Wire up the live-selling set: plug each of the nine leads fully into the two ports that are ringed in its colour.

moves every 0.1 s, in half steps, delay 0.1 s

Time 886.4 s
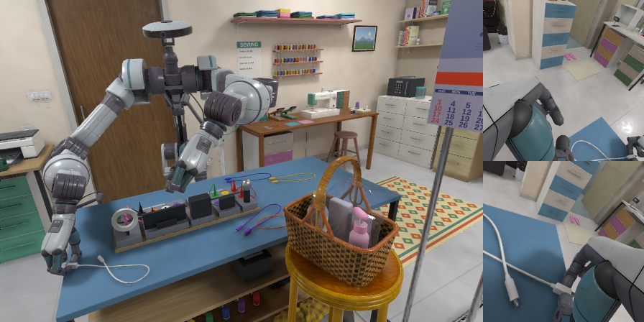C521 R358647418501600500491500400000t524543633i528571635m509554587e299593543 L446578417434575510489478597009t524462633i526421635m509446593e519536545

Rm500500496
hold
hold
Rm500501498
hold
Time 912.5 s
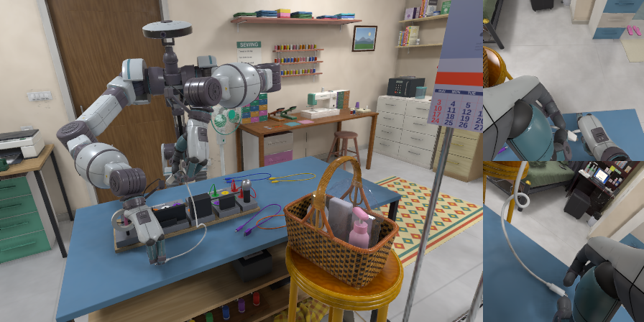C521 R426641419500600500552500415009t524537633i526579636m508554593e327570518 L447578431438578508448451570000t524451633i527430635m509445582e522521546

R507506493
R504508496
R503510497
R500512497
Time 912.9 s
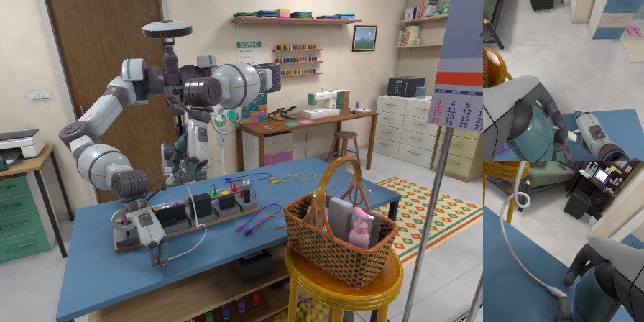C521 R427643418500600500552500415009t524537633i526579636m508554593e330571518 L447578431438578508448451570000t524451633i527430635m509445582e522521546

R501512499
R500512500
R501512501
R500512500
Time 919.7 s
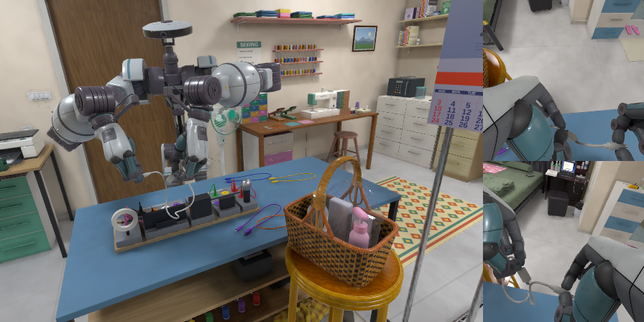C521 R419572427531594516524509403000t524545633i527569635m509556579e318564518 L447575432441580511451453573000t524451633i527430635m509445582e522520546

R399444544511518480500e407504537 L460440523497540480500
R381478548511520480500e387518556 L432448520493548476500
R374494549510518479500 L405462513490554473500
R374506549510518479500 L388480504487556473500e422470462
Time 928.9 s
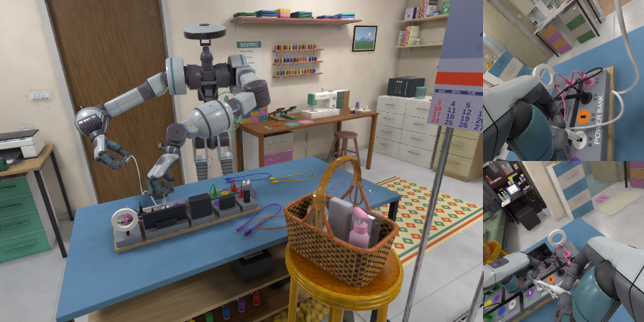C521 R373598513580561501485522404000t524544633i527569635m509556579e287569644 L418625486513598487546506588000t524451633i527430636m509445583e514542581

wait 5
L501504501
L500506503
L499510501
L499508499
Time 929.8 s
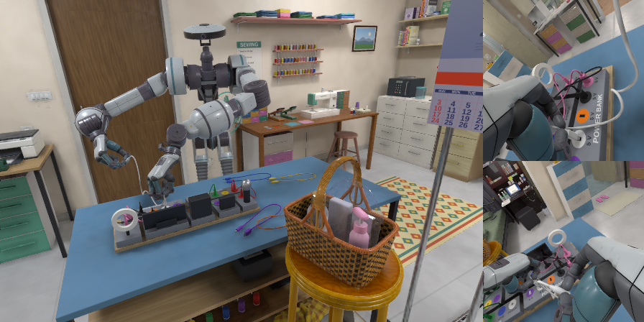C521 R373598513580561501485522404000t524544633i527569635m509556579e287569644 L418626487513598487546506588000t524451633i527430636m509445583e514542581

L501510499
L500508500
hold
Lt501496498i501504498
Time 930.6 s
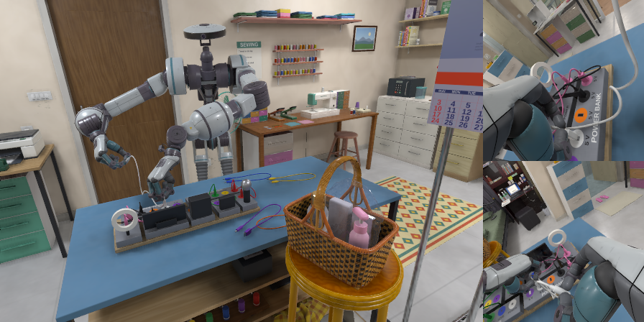C521 R373598513580561501485522404000t524544633i527569635m509556579e287569644 L418627486513598487546506588000t524451633i527430635m509445581e513543581

Lt501493497i501507497m500499499
Lm500500499
hold
hold
Rt501506498i501494497
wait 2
L500508500
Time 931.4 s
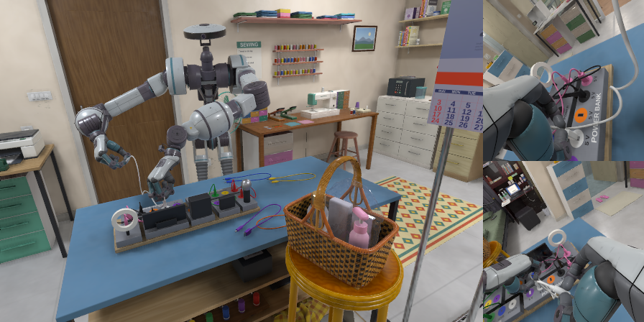C521 R373598514580561501485522404000t524544634i527569635m509556579e287569644 L418627486513598487546506588000t524451633i527430635m509444579e513543581

L500514500
L500518500
L500522500
R500502497501500499500 L500524500
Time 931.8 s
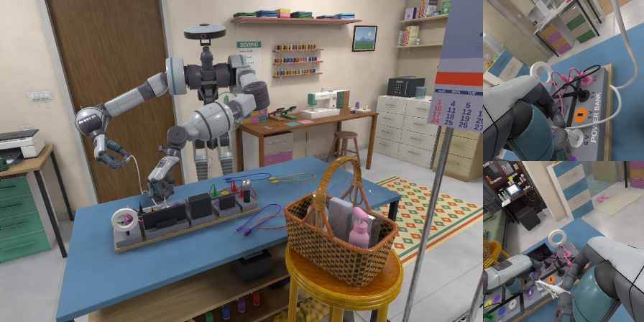C521 R373598514580561501485522404000t525544634i527569635m509556579e287569644 L418628486513598487546506588000t524451633i527430635m509444579e513544581

L500526500
L501530499
L501526499
L501528501
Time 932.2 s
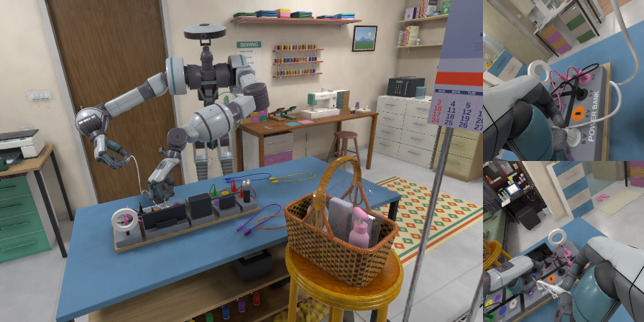C521 R373598514580560501485522404000t525544634i527569635m509556579e287570644 L418630486512598487546506588000t523451633i527430635m509444579e513545581

L500526500
L500520500
L500512500
L500506500e500492497
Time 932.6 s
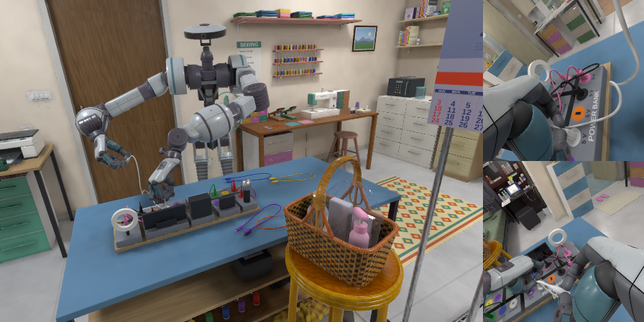C521 R373598514580560501485522404000t525544634i527569635m509556579e287570644 L418630486512598487546506588000t523451633i527430635m509444579e513546581

L500500500
hold
L500500500
hold
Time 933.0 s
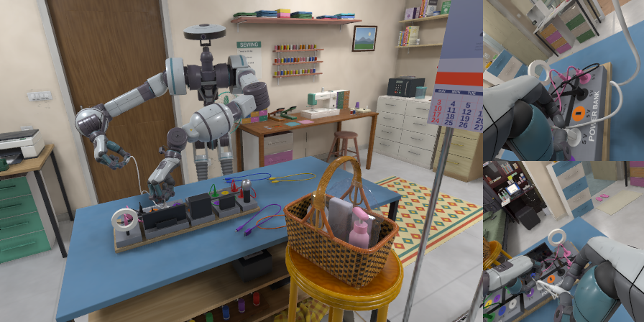C521 R373598513580560501485522404000t525544634i527569635m509556579e287570644 L418630486512598487546506588000t523451633i527430635m509444579e513544581

Lt501494497i501506497
Lt501496498i501504498
Li501503499m500500501
Lm500501502
L499504501m500501503
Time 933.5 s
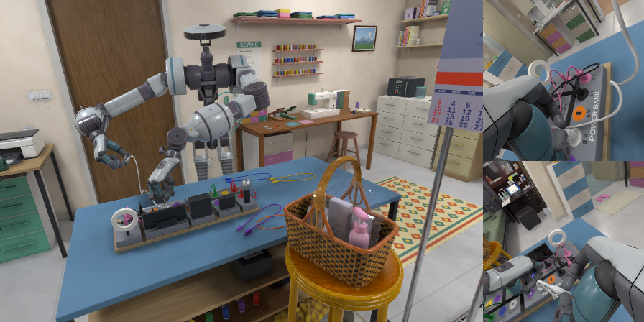C521 R373598513580560501485522404000t525544634i527569635m509556579e287570644 L418629486513598487546506588000t524451633i528430636m509444579e513544581

hold
Li500504498
hold
Lt501495498i500505498m500499499
Lt501494497m500499498
Li501506497
L499498501t501493497i501507497m500500498
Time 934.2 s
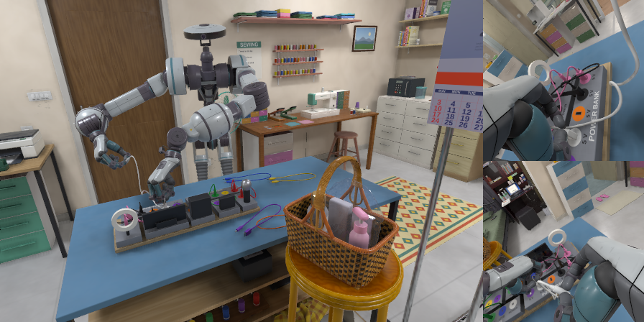C521 R373598513580560501485522404000t525544634i527569635m509556579e287570644 L418629486513598487546506588000t523451633i527430636m509444580e513544581

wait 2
L500498500t501494497i501506497
Lt501496498i501504498
Li501503498m500500501
Lt501497498m500500502
Lt501500499i500500499m500501504
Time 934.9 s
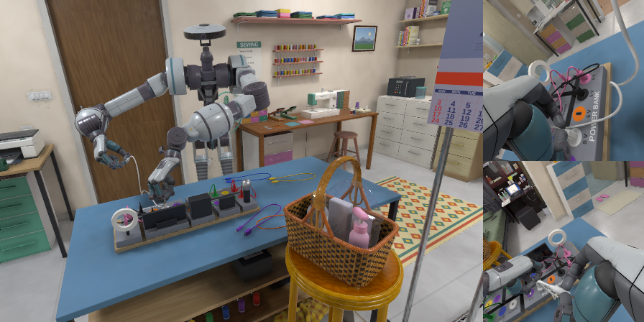C521 R373598513580560501485522404000t525544634i527569635m509556579e287570644 L418629486513598487546506588000t524451634i527430636m509444579e513544581

Lt501507499i499495499m500500507
Lt501511500i499491500m500500507
Lt500510500i499492500m500500508
Lm500500506
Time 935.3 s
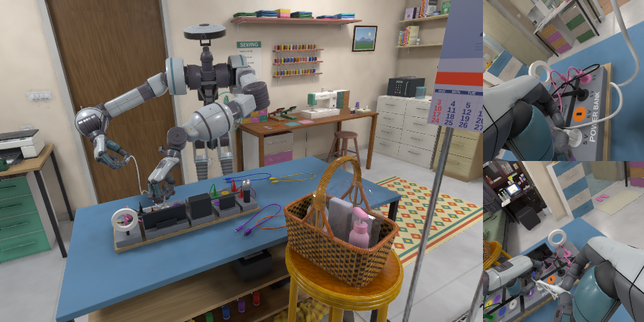C521 R373598513580560501485522404000t525544634i527569635m509556579e287570644 L418629486513598487546506588004t525459633i527424635m509445587e513544581

Lm500501505
R500500500
hold
hold
L500498500
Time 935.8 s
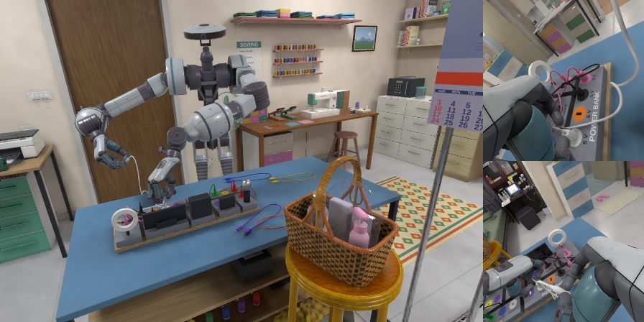C521 R373598513580560501485522404000t525544634i527569635m509556579e287570644 L418629486513598487546506588009t524463633i526421635m509446593e513544581

L500482500
L499460501
L490430507e507458496
L482412516503498503500e506448494
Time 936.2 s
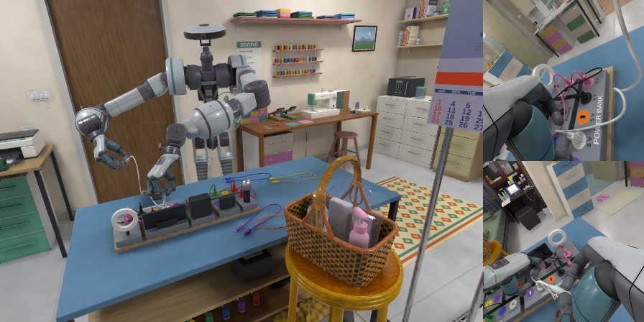C521 R373598513580560501485522404000t525544634i527569635m509556579e287570644 L418624487513598487546506588009t524463633i526421635m509446593e514542581

L466406525517490517500e506458497
L458420534532480533500e506484500
L452432537541474544500e510504501
L453440538541472550500e517518506
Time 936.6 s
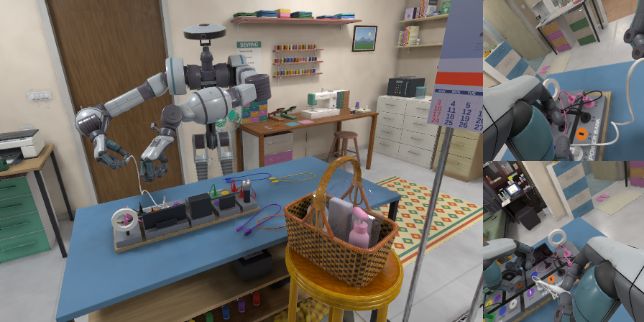C521 R373598514580560501485522404000t525544634i527569635m509556579e287570644 L410606493498600501538500593009t524463633i526421635m509446593e515535580

L453446541539472554500e525532509
L452444542535472555500e530538510
L449450545532472558500e532550513
L446454545530474555500e531554514
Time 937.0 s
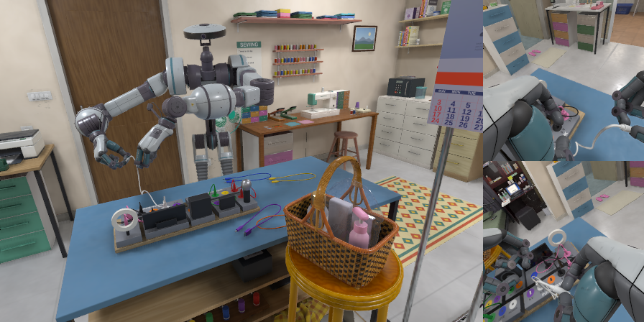C521 R373598513580560501485522404000t525544634i527569635m509556579e287569644 L398594502460589521521486597009t524463633i526421635m509446593e519539581

L441466545521482541500e510542510
L438486542511490523500e489526503
L445504532
L463518517500498503500
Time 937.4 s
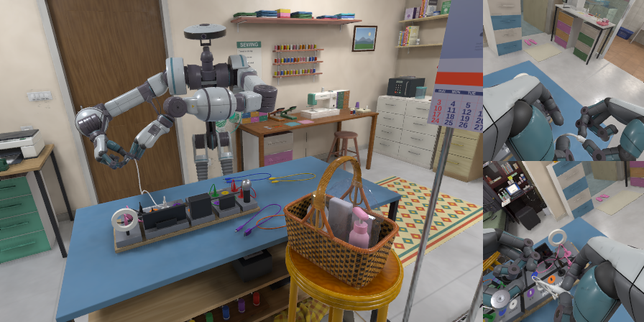C521 R373598513580560501485522404000t525544634i527569635m509556579e287569644 L385587511437574525514479597009t524463633i526421635m509446593e522547583

L483518506
hold
hold
hold
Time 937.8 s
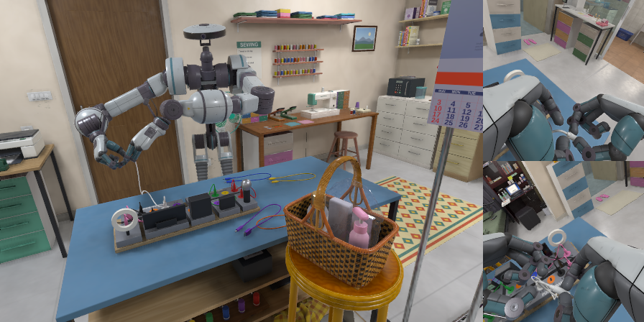C521 R373598513580560501485522404000t525544634i527569635m509556579e287569644 L382590512437573525514479597009t524463633i526421635m509446593e519549583

hold
L496506501500500497500
L492512503499500496500
L487514504
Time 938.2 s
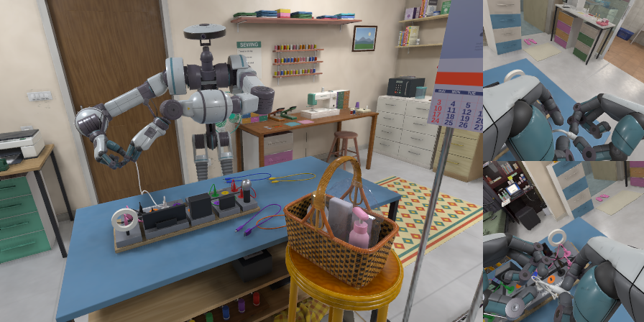C521 R373598513580560501485522404000t525544634i527569635m509556579e287569644 L382591512438574525514479597009t524463633i526421635m509446593e519549583

L486514503
L489512503
L492510503
hold
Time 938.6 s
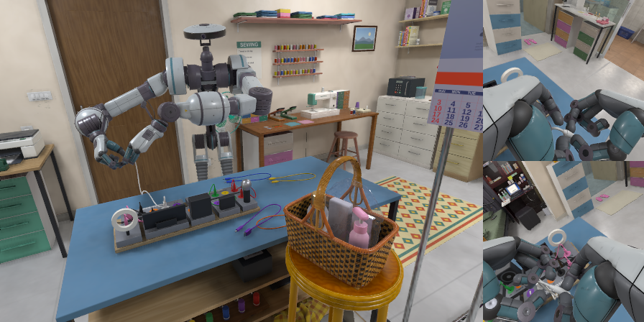C521 R373598513580560501485522404000t524544634i527569635m509556579e287569644 L379593513438575524513479597009t524463633i526421635m509446593e517550583

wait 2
Lm499499500
hold
L499498501
hold
L500498500
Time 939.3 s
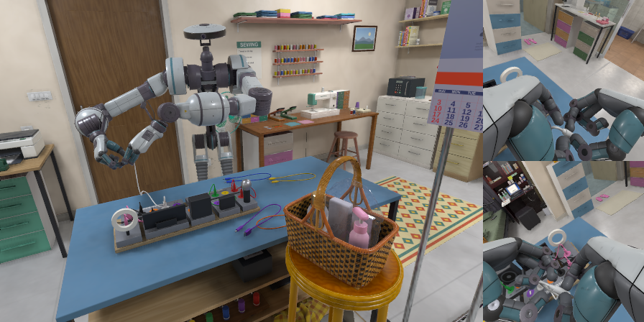C521 R373598513580560501485522404000t524544634i527569635m509556579e287569644 L379594513438575524513479597010t524463633i526421635m508445593e516550583

hold
Lm501500500
hold
Lt500496500i500504500
Lt500495500i500505500
Li500505500
Lt500497500i501505500
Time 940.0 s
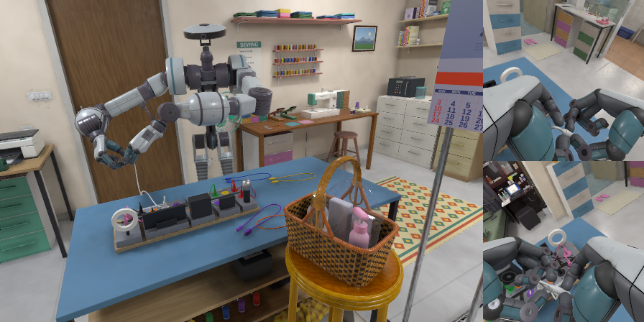C521 R373598513580560501485522404000t524544634i527569635m509556579e287570644 L379593513438575524514479597005t524460633i526424635m509445593e516550583

Lt500498500i501505500
Lt500497500i501505500
Lt500496500i500505500
Lt500496500i500501500
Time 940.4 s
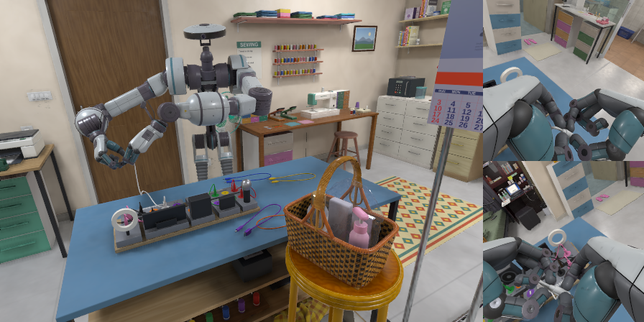C521 R373598513580560501485522404000t524544634i527569635m509556579e287570644 L379593513438575524513479597000t524457634i527430636m509445593e516550583

Lt500496500
Lt500496500
Lt500495500
hold
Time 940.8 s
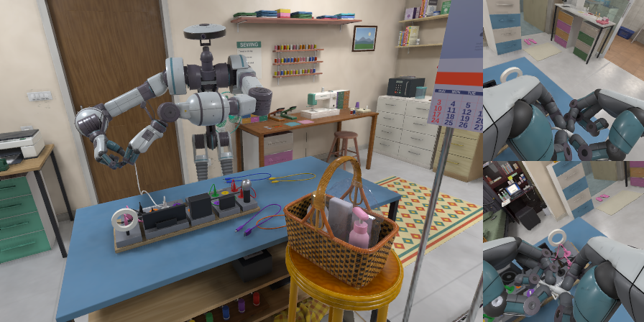C521 R373598513580560501485522404000t524545634i527569635m509556579e287569644 L379593513438575524513479597000t524453634i527430636m509445593e516550583

Lt500495499
Lt500499499i500503499
Lt501497497i501505497m500501498
Lm500501496
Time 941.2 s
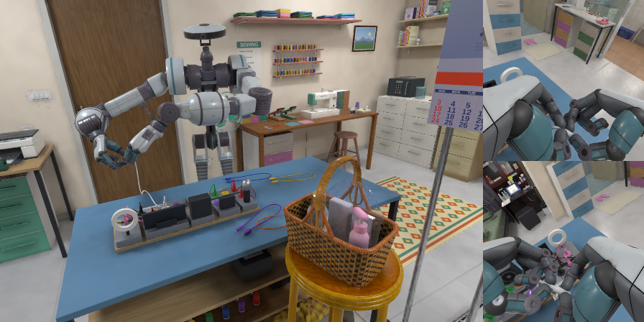C521 R373598513580560501485522404000t524545634i527569635m509556579e287570644 L379593513438575524513479597000t524450634i527429636m509445593e516550583

Li501505498
Lm500500496
Lt501495498i501505498m500500496
Li501506498m500500496
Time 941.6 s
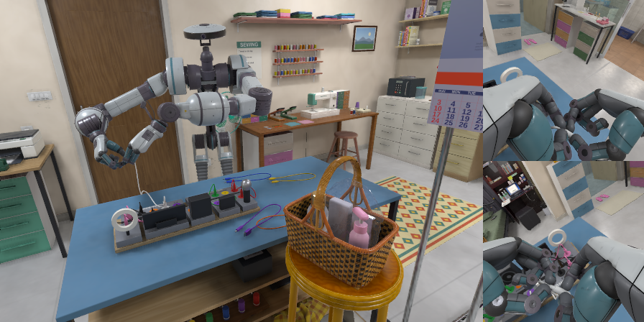C521 R373598513580560501485522404000t524545634i527569635m509556579e287569644 L379593513438575524513479597000t524451633i527430636m509446589e516550583

Lt501494497i501506497m500500496
Lt501493497i501507497m500500496
Lm500500496
hold
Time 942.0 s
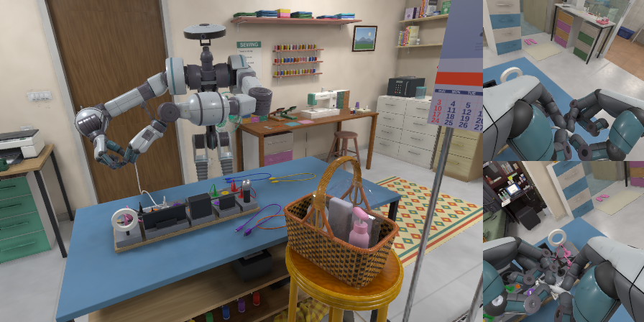C521 R373598513580560501485522404000t524545634i527569635m509556579e287569644 L379593513438575524513479597000t524451633i527431636m509446583e516550583

Lm500499497
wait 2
Rt500503498i500497498
Rt501500500i500499500
Rt500499500i500501500
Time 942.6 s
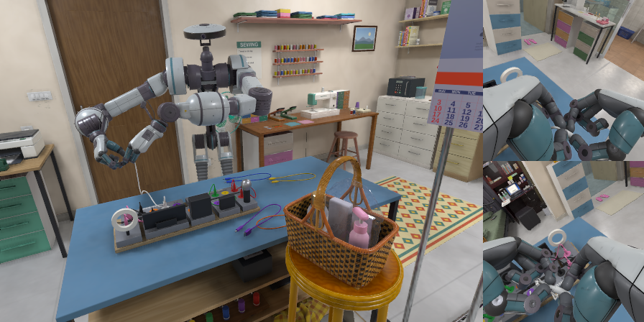C521 R373598513580560501485522404000t524545633i527569636m509556579e287569644 L379593513438575524513479597000t524451633i527431636m509445579e516550583

hold
Rt500499500i500502500
Rt500499500
Rt500495500i499505500m500500501
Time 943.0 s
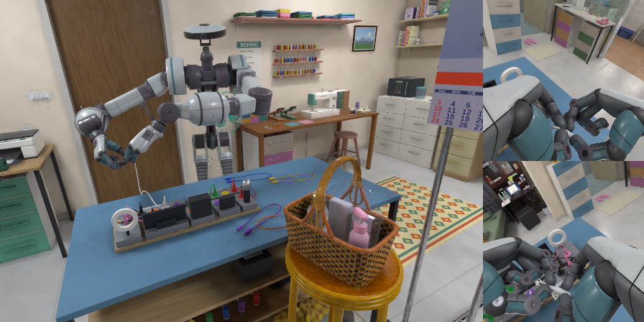C521 R373598513580560501485522404000t524543634i527571636m509556579e287569644 L379593513438575524513479597000t524451634i527431636m509445579e516550583

Rt501491500i499508499m500499506
Rt500493500m500498509
Rt500497500m500498509 Lt501494497i501506497m500499499
Rt500502500m500500507 Lt500496498i500504498
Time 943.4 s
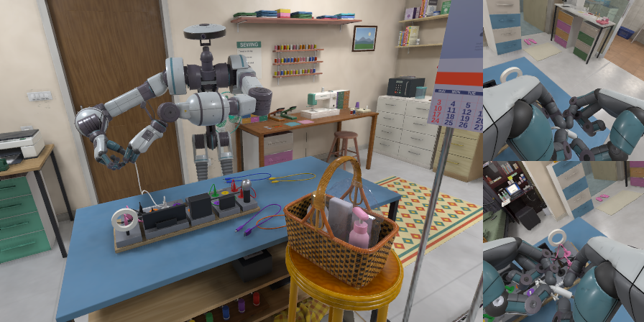C521 R373598513580560501485522404010t524535634i526578635m509554586e287569644 L379593513438575524514479597000t524451634i527431636m509445579e516550583

Rm500500505 Lt500497498i500503498m500500501
Lm500501503
Rm500500502
R493500501 L508502500499500496500m500500502
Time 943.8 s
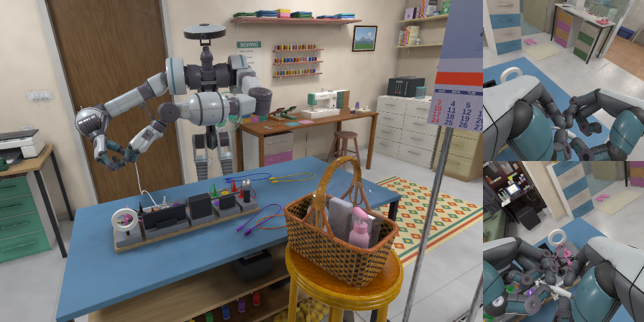C521 R373598513580560501485522404008t524538634i526579635m509554592e287570644 L379593513438575524514479597000t524451633i527431636m509445581e516550583

R477498503 L524506496496500490500
R475488508499498504500 L547510490494498483500e523472497
R487474518500494511500 L571516486492498475500e531462497
R511466525500488523500 L591522483489498466500e537456500
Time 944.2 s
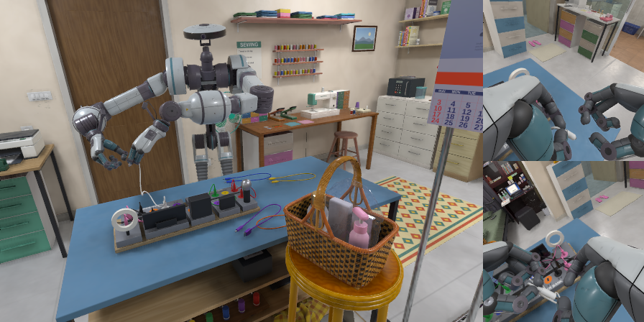C521 R369597514579561502485521403008t524538634i526579635m509554593e285567645 L385595512444580522511481598000t524451633i527431636m509445582e519548583

R530462524497482537500 L605526480486498460500e538454501
R544466521496478547500 L612528479486496458500i501504498m500500501e537452503
R547470518493476549500 L613530478486496458500t501496498e534456503
R548470517491476548500 L612530476486496458500e528458503
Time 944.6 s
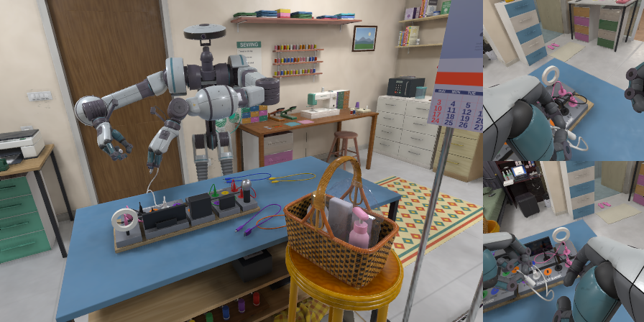C521 R375591520560580509492516402008t524538634i526579635m509554593e284559641 L408601508468594513505488599000t524451633i527431636m509445582e526539583

R547472518490476549500 L610532478486496455500e523462503
R548470520487476549500 L609532479487496456500t500496498e517466503
R549470521486476548500 L609536479489496458500e516474504
R548474520484476544500 L595546482490498467500m500501501e517492506
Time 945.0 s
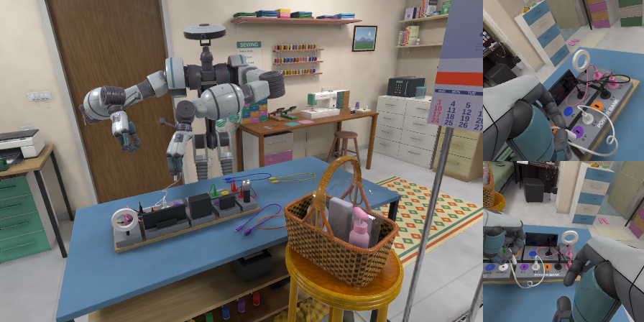C521 R383585523528596509505508400008t524538634i526579635m509554593e289561629 L432608503496600503500497600000t524451633i527431636m509445583e532532584

R541480518487480538500 L571558486m500501502e518514507
R531484514489484528500 L542560492
R520488509491490520500 L518548496
R511494506494494511500 L501528499
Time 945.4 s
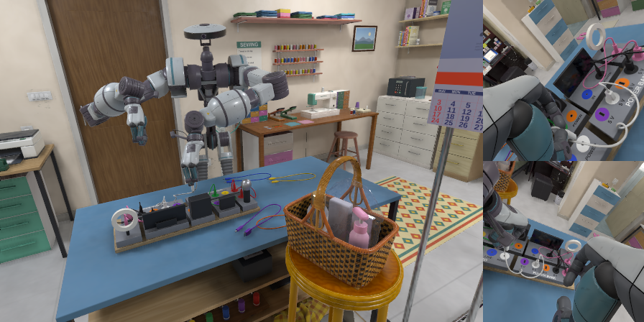C521 R390581527502600500517500401008t524538634i526579635m509554593e296563618 L446620500507600500499500600000t524451633i527431636m509446584e536535586

L497512500
hold
L499500501
hold
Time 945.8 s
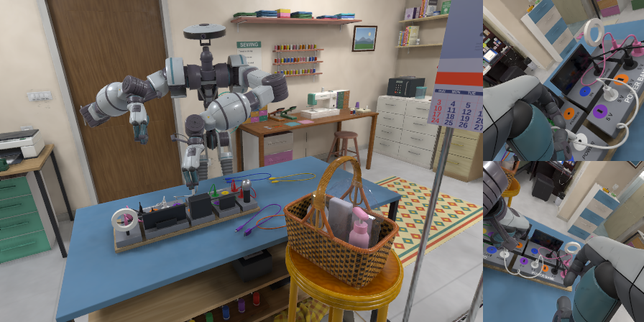C521 R390581527500600499518499402008t524538634i526579635m509554593e297563618 L445621500507600500499500600000t524451633i527431636m509446585e536536586

hold
hold
L500508500499500496500
L501516499499500493500
L500520500
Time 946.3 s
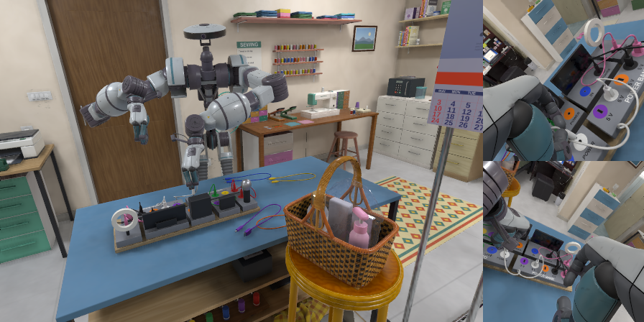C521 R391581527500600500518500402008t524538634i526579635m509554593e297563618 L445622500508600500499500600000t524451633i527431636m509446585e535536585

L500514500500500497500
hold
L501502499
hold
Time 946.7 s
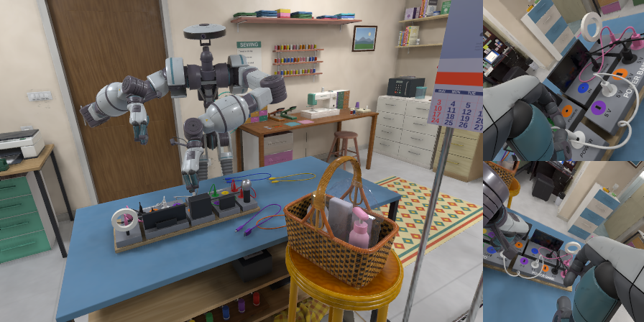C521 R390581527500600500518500402008t524538634i526579635m509554593e297563618 L445625500510599499499501600000t524451633i527431636m509446585e534537585

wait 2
L500502500
L499506501
L500510500
L500510500
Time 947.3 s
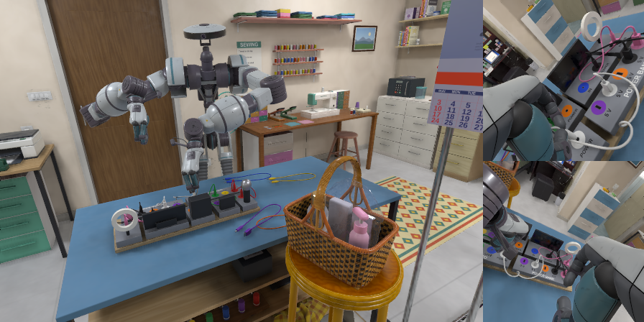C521 R391581527500600500518500402008t524538634i526579635m509554593e297563618 L445625500510599499499501600000t524451633i527431636m509446585e534538585

L501510499e497498497
L500508500
hold
hold
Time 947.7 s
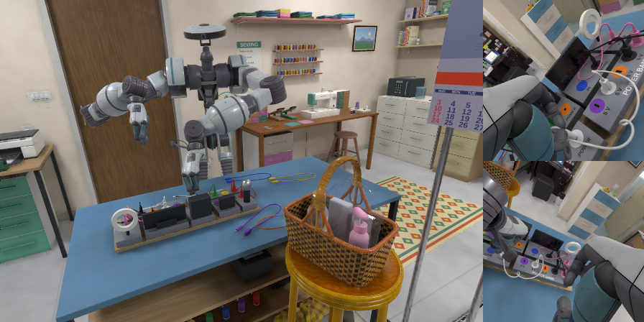C521 R391581527500600500518500402008t524538634i526579635m509554593e297563617 L445627500510599499499501600000t524451633i527431636m509446585e533538585

hold
hold
hold
L500510500t501495498i501505498m500499498
L500516500t501494497i501506497m500499497
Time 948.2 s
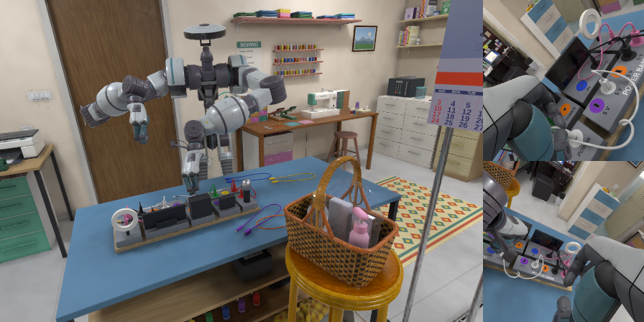C521 R391581527500600500518500402008t524538634i526579635m509554593e297563617 L445627500510599499499501600000t524451633i527431636m509446584e533538585

L500520500
L501522501t501493497i501507497m500500497
L501526501
L501528501
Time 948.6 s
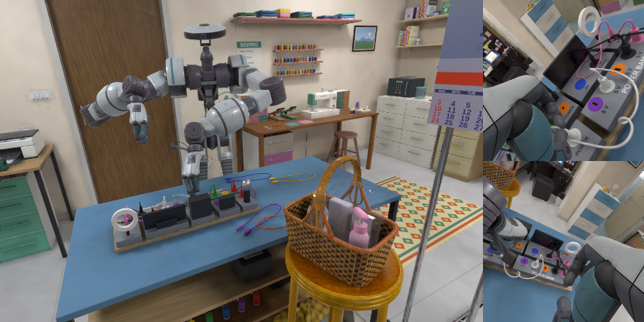C521 R391581527500600499518500402008t524538634i526579635m509554593e297563618 L445629500510599499499501600000t524451633i527430635m509445581e533539585

hold
Lm500499499
L500516500
L500510500
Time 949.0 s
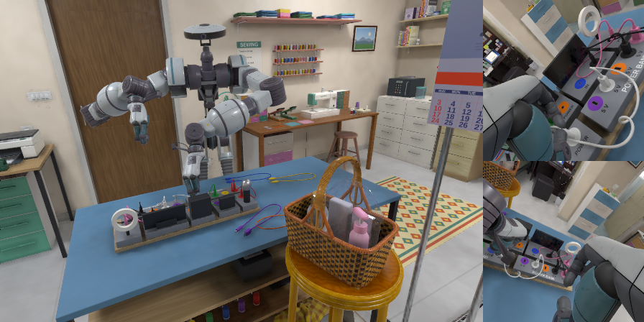C521 R391581527500600499518500402008t524538634i526579635m509554593e297563618 L446630500510599499499502600000t523452633i527430635m509444579e533540585

L500504500
L500500500
L499500501
L499500501
